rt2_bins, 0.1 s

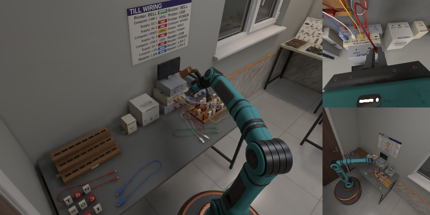R 649 -41 1046, 55 34 -76, -51 86 1, 11. Camera -261 519 1807, 71 -29 -64, -38 -93 0

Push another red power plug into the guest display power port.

0 141 119 115 128 126 124 255
